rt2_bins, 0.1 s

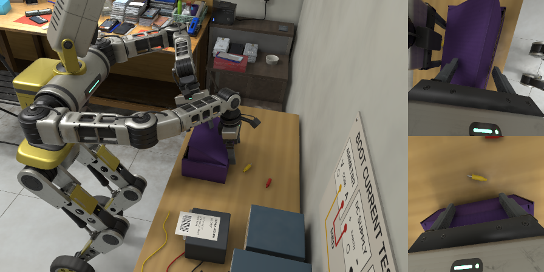R 600 2 65, 21 0 -98, -2 -100 0, 100. L 464 41 113, 34 -35 -87, -93 2 -37, 78. Base. Camera 620 -899 878, -11 76 -65, 98 19 5

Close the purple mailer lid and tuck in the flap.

0 128 128 130 128 128 128 23 127 128 126 128 128 128 74 128 128 128
